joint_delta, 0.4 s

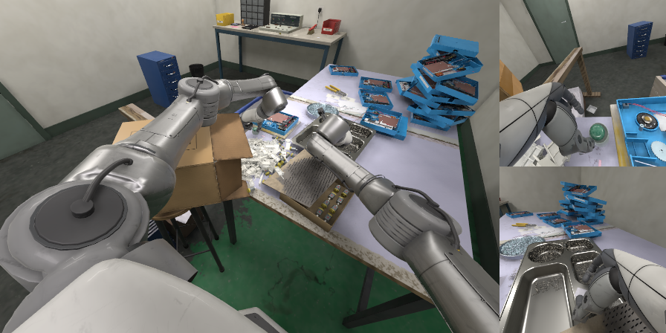R joints 74 -4 -64 37 20 -63 121, 853 140 806, 35 39 -85, 74 -67 0, 16, tips 16 29 122, 18 74 123, 7 47 80, -11 44 71. L joints 74 48 -80 43 -124 88 -46, 768 493 788, 29 13 -95, 41 -91 0, 33, tips 13 -17 134, 16 -85 135, 7 -47 80, -11 -44 71. Torso joints 614. Camera 124 50 1314, 58 40 -71, 57 -82 0

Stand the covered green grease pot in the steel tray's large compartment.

R508486446453537542522501t500500500i500500500m500500500r500500500 L487486499482494481504500t500500500i500500500m500500500r500500500
